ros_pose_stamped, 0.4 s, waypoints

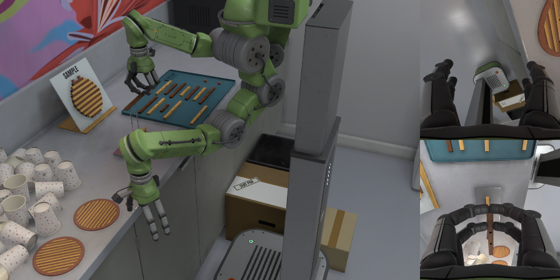R 492 93 194, 0 -1 -100, -100 0 0, 0, tips 18 -8 130, 18 5 130, -18 11 131, -18 -11 131. L 250 518 43, 0 0 -100, 87 -50 0, 126, tips 18 74 147, 18 -74 147, -18 -74 147, -18 74 147. Base. Camera -308 1288 940, 34 -75 -56, -92 -40 -3
right_pose: {position: {x: 0.4917, y: 0.0929, z: 0.1943}, orientation: {x: 0.707, y: -0.708, z: 0.004, w: 0.001}}
right_gripper: {position: 0.0000}
right_thumb: {thumb_x: 0.0184, thumb_y: -0.0080, thumb_z: 0.1300}
right_index: {index_x: 0.0184, index_y: 0.0053, index_z: 0.1299}
right_middle: {middle_x: -0.0184, middle_y: 0.0114, middle_z: 0.1310}
right_ring: {ring_x: -0.0184, ring_y: -0.0112, ring_z: 0.1310}
left_pose: {position: {x: 0.2501, y: 0.5180, z: 0.0427}, orientation: {x: 0.865, y: 0.501, z: 0.000, w: 0.001}}
left_gripper: {position: 0.1261}
left_thumb: {thumb_x: 0.0184, thumb_y: 0.0740, thumb_z: 0.1466}
left_index: {index_x: 0.0184, index_y: -0.0741, index_z: 0.1465}
left_middle: {middle_x: -0.0184, middle_y: -0.0741, middle_z: 0.1465}
left_ring: {ring_x: -0.0184, ring_y: 0.0741, ring_z: 0.1465}
base: {forward: 0.0000, left: 0.0000, turn_left: 0.000}

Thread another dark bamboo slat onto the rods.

right_pose: {position: {x: 0.4884, y: 0.0967, z: 0.1935}, orientation: {x: 0.707, y: -0.708, z: 0.001, w: 0.002}}
right_gripper: {position: 0.0005}
right_thumb: {thumb_x: 0.0184, thumb_y: -0.0071, thumb_z: 0.1294}
right_index: {index_x: 0.0184, index_y: 0.0033, index_z: 0.1284}
right_middle: {middle_x: -0.0184, middle_y: 0.0076, middle_z: 0.1294}
right_ring: {ring_x: -0.0184, ring_y: -0.0074, ring_z: 0.1292}
left_pose: {position: {x: 0.2514, y: 0.5176, z: 0.0425}, orientation: {x: 0.865, y: 0.501, z: 0.000, w: 0.001}}
base: {forward: -0.0001, left: -0.0001, turn_left: 0.000}
